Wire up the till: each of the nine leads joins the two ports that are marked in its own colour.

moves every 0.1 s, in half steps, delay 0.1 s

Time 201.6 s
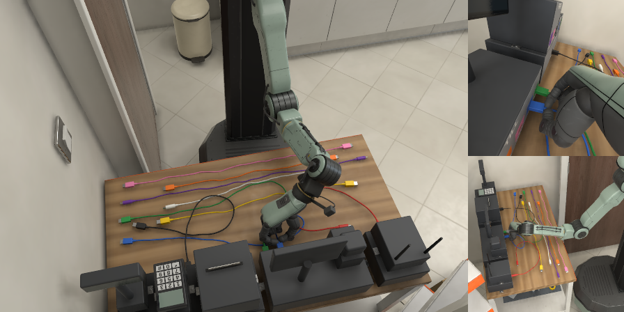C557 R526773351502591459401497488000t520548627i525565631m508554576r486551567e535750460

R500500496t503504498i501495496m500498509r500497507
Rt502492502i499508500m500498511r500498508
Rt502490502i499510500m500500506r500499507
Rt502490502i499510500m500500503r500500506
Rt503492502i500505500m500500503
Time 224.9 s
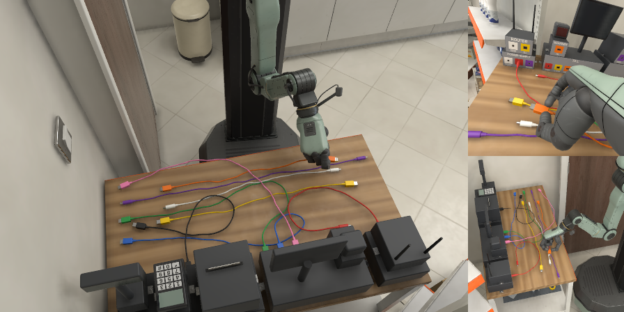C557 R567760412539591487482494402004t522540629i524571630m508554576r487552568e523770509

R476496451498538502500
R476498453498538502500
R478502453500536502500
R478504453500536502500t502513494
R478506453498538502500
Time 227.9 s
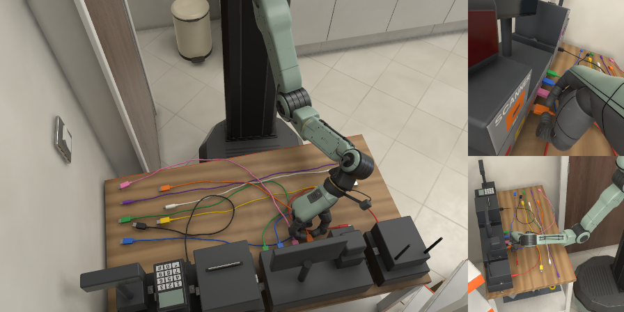C557 R548772354501593463402494483004t522539628i524570630m508554576r487552567e544748461

R502502494t502509497i501492496
R502502496t502510496i502491495
Rt502512495i502489495
Rt502513494i502488494
R500502498
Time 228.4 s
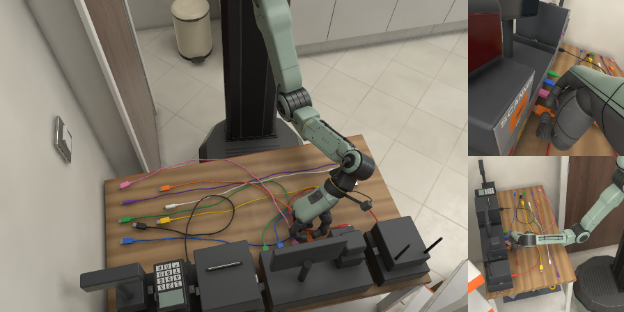C557 R548772354501593462402494483004t522539629i524570630m508554576r487552567e545747460

R500502502t502512494i502489494
R500500504502500498500t503511495i502490495
R498498504504504492500t502508496i501493496
R498494504506504490500t502505498i501496498m500500499
R498494502504502494500t501504498i501497498
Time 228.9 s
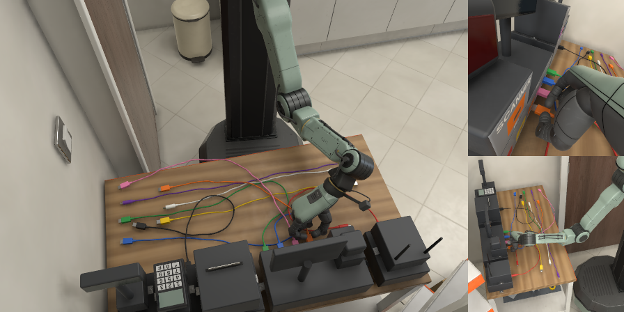C557 R548772354503593464401497484004t523539629i524570630m508554576r487552567e544747460

hold
hold
Rt500506498i500495498m500500501
R500500498502498500500t501508497i501493497
R500500496504494498500
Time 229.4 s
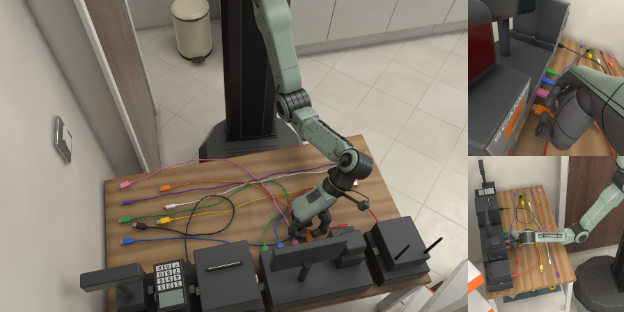C557 R548771355505594465401499484004t523539629i524570630m508554575r487552567e544747459

R500500494504496498500
R500500494
R500500492
R502502490t501510496i501492496
hold
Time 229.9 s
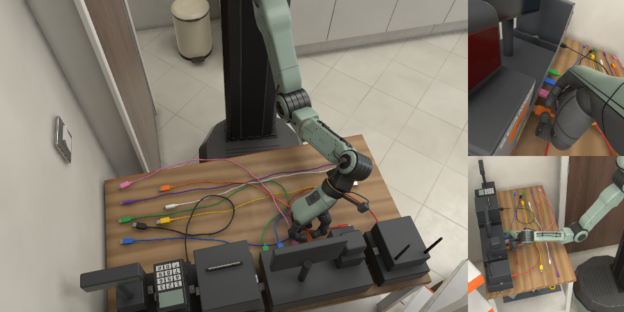C557 R548771353507594467402501482004t523539629i525570630m508554576r487552567e544746457

R500502496
Rt502511494i502490495
Rt502513493i502489494
Rt503516492i503487493
R500502500t503517491i503485492
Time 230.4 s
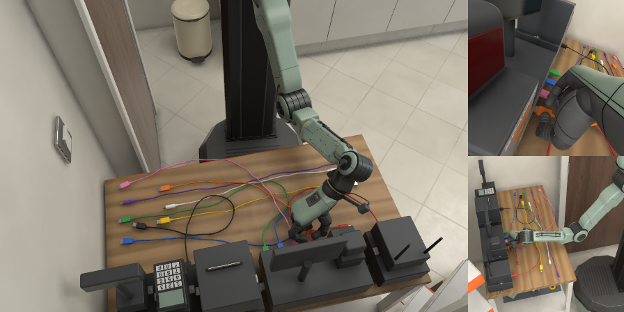C557 R548771353506594467402500482004t522539629i524570630m508554576r487552567e544745457

R500502502
R498500504500500494500
R498498506500502488500t502516492i502487493
R498498504500502490500t502517491i503485492
Ri503486493
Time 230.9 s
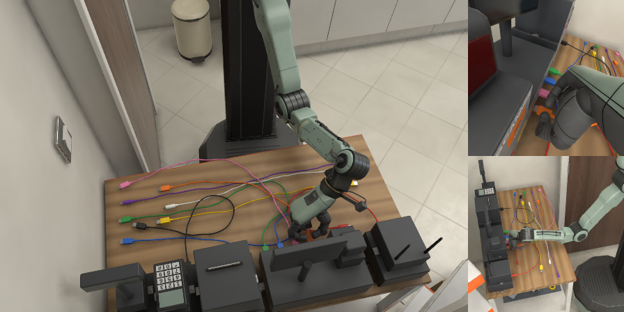C557 R548771354511594467402506483004t523539630i524570630m508554576r487552567e543746458

Rt502512494i501490495m500500499
Rt500508496i498493496
hold
R500500500i500493496
hold
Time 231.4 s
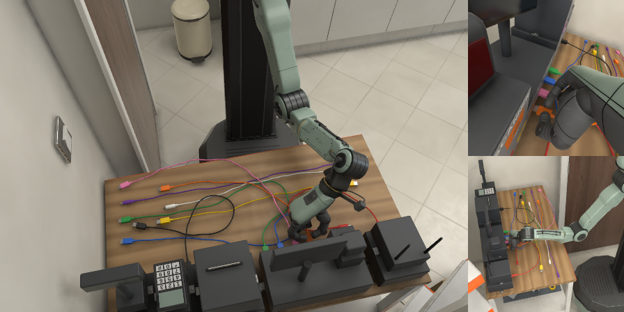C557 R548771354512594467402506483003t523540630i525570631m508554575r487552567e543746458

R502500498
R502500496
R502502494500500498500
R500502494
R500500494t501510495i501492496m500500501
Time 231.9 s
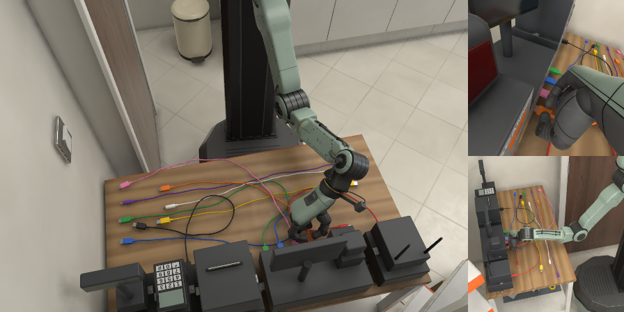C557 R548771353512593467402507483003t523540630i524570631m508554575r487552567e543746457

R502500492t502512494i502490495
R502500492500500500500t502513493i502489494
Rt502515492i502487493
Rt502516491i503486492
Rt502515492i503487493
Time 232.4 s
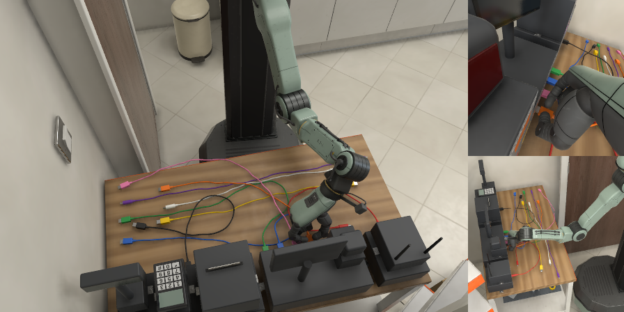C557 R549770352512594467402507483003t523540630i524570631m508554576r487552567e543745456

Rt501512494i502490495m500500499
Rt501509495i501492496
Rt501511494i501490494
Rt502514492i502487492m500500501
R500502498t502516491i502485491
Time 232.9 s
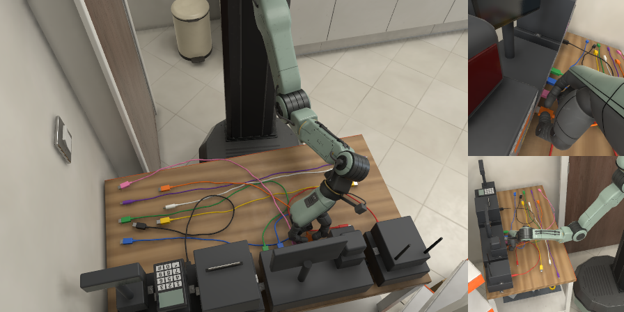C557 R549770352512594467402507483003t523540629i525570631m508554575r487552567e543745456

R502502496t502514493i502488494
R502502496t503516491i503486492
R502502494t503519489i504483490
R504502492t503522487i504481488
Rt504524485i505479486
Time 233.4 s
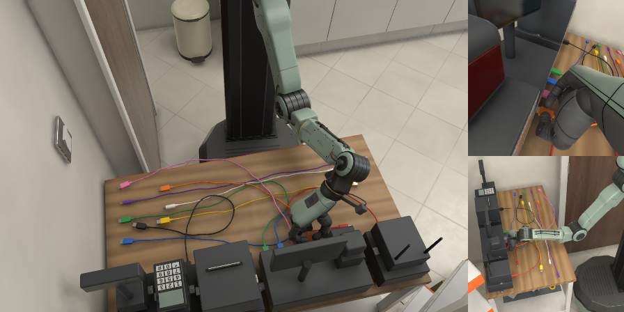C557 R549770351512594467402507483003t522540629i524570631m508554576r487552567e543745456

Rt504526484i505477484
Rt505527483i506476483
hold
Rt504524485i505479486
R502502496t502511495i502490495
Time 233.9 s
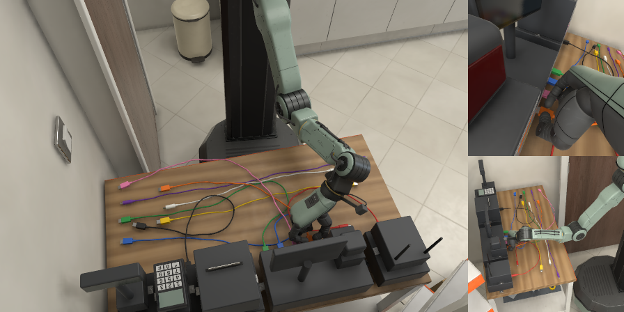C557 R549770351512594467402507483003t522540630i524570631m508554576r487552567e543744455

R502500498t500499500i501500500
R502500500i500501500
R504500500t500500499i499500500
R502500502t500499500i499500500
Rt500498500i500502500
Rt500495500i499506499
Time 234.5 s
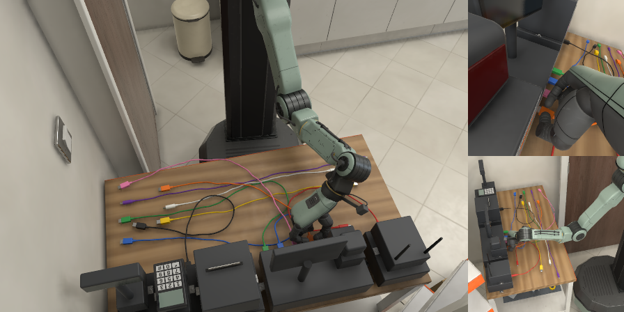C557 R549770351512594467402507483004t522539629i524571631m508554576r487552567e543744455

Rt500496500i499507500m500499506r500498505
Rt500498500i499504500m500498509r500497508
Ri500501500m500498509r500498509
R498504510496498504500t500501500m500500507r500499507
R497508520492498508500r500500505
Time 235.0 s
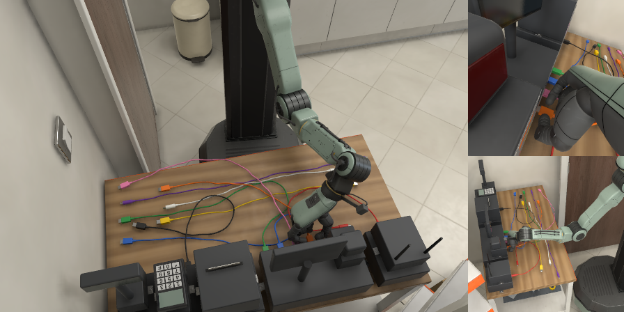C557 R549770351512594467402507483010t522535629i523577631m508552585r487549575e543745456

R497510526490498510500m500500503
R497510528490498510500
R497506518492498508500m500500501
R498502506
hold
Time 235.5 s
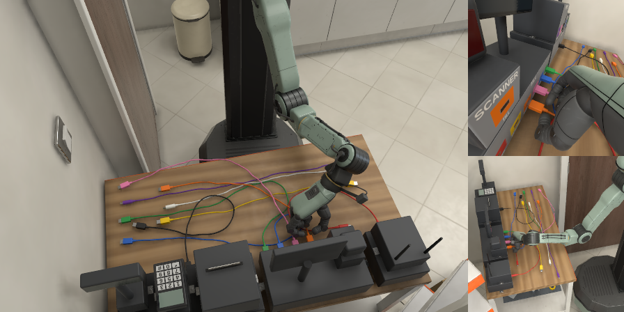C557 R548772357505591460402497481009t522536629i524577631m508552589r487549579e543751464

hold
R500502500
R500504502t500501499i500498500
Rt500504499i500495500
R500502500t500504500
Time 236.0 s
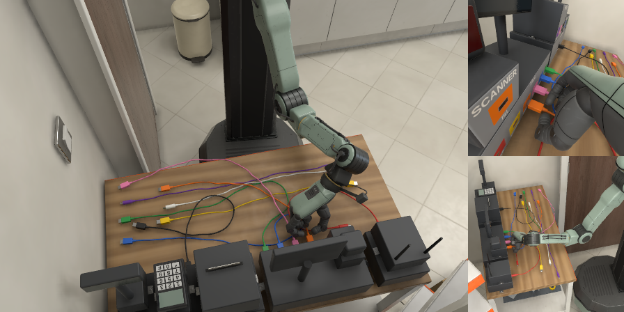C557 R548773357505591460402497481009t522536629i524577631m508552589r487549579e543751465

Ri501495500
Rt500502500i501495500
Ri501495500
Rt500503500i500495500
Rt500504500i500495500
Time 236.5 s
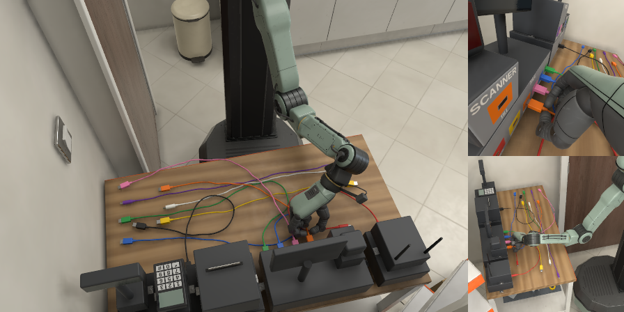C557 R548773357505591460402497481001t522541629i525569631m508552589r487549579e543751465

Rt500504500i501495500
Rt500501500
Ri500498499
Rt501511494i502489493m500500498r500500498
Rt503521488i504481486m500500496r500500496
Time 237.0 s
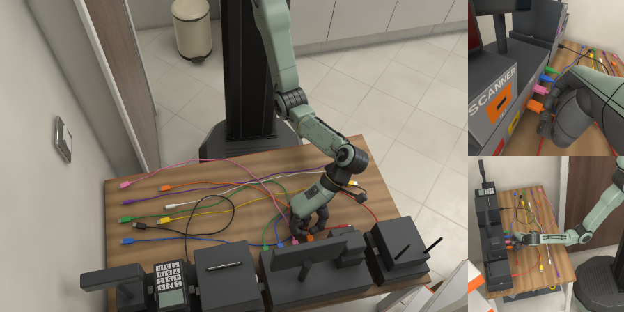C557 R548773357505591460402497481000t522543629i525565632m508552589r487549579e543752465

Rt504527483i505476482
Rt504525484i505476482m500500496r500500497
R502498494m500500496r500500497
R502496488i506475481m500500496r500500497
R503494482t505525483m500500496r500501497
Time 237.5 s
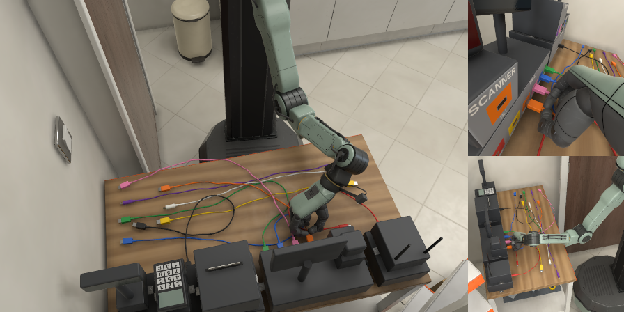C557 R548773357505591460402497481000t522546628i525564631m508553584r487549574e543751465

R505496478m500500496r500501497
R507498478
R509498478m500500497r500501497
hold
Rm500501498r500501498
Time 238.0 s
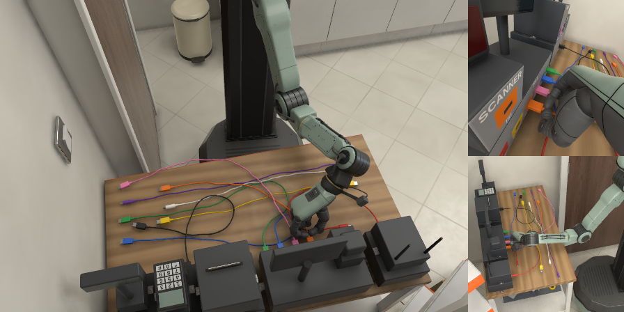C557 R548773356504592460402497481000t522546628i525564631m508553578r487550570e543750463

hold
hold
R506500488t504523486i505477484
R502500496t503514492i503486491m500498504r500499504
R500500496t501501499i500501498m500498509r500497508
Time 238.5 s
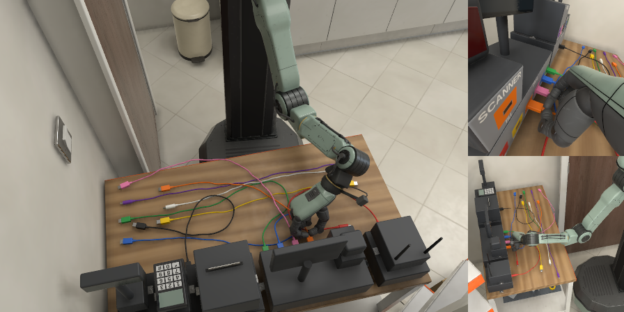C557 R548773356505591460402497481000t522547628i525564631m508554576r487551568e543750463

R502500496t501492501i499510500m500499508r500499507
R502500496t501491501i499512500m500500506r500499507
Rt501491501i499511501r500500505
Rt500496500m500500503
R498498502i500501500m500501504
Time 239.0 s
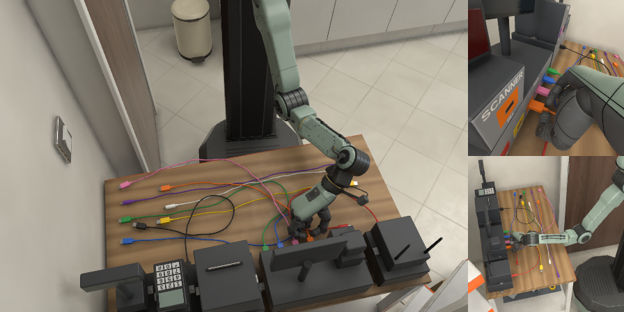C557 R548773355505591459402497481006t523538629i524576631m508552586r487549579e543750463

R497484520500498500500i499501500
R495466536500494500500
R500456548500484500500i500499500
R506456552500472498500
R512462550502466498500
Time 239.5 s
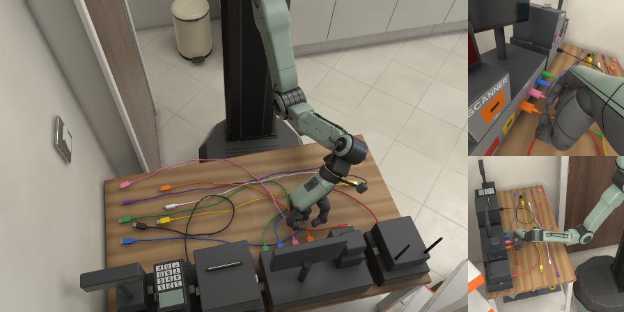C557 R548766362507591460403497475009t522537629i523577631m508552590r487549580e542754468

R516466545502464500500
R520472543500464500500
R524478541500464500500
R526482539500464500500
R525486537502464498500
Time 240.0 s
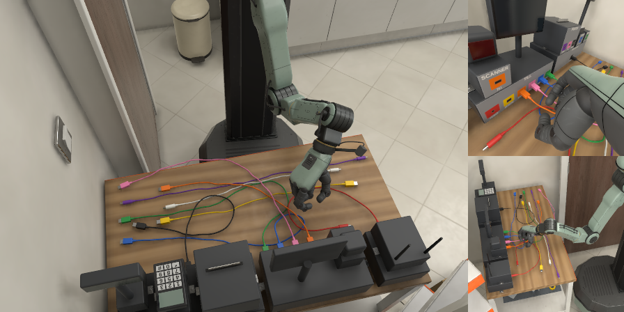C557 R554758375521591465417497444009t522537629i524576631m508553590r487549580e537760478

R525490535502466498500
R527492533502466498500
R529496533502464500500
R531498533500464500500
R533502533500464498500
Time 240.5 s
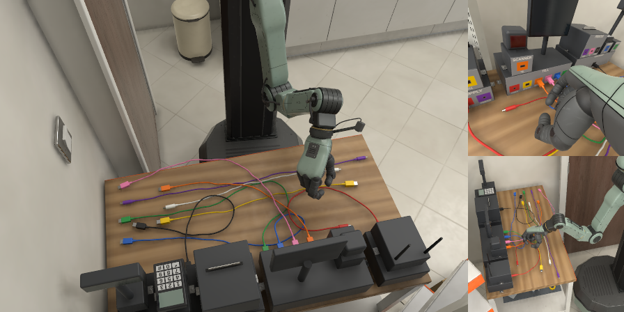C557 R562755385531592475440498420009t522537629i524576631m508553590r487549580e534763484

R535506531502464498500
R535512531502464498500
R535516529502464498500
R535524527502464500500
R535534525502464500500
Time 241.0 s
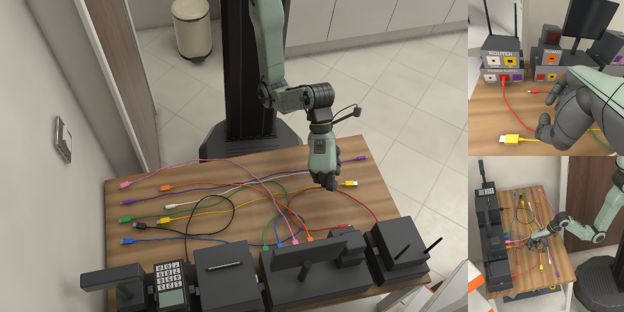C557 R572757394539591488471499404009t522537629i524576631m508553590r487549580e531765490

R531542519500468498500
R523546513500472498500
R514546507500478498500
R506540502500486500500
R502526500
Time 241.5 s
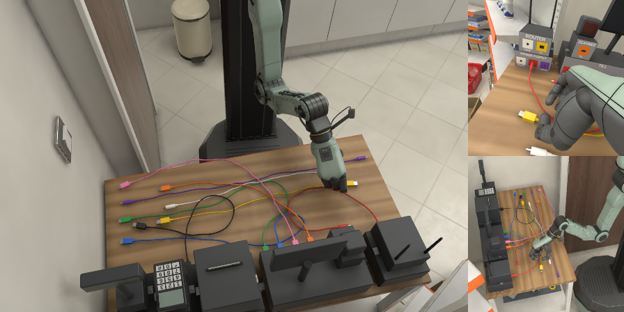C557 R579768399540591499500500400009t522537629i524576631m508553590r487549580e528767496

hold
R500500500500500498500
hold
hold
R514502501
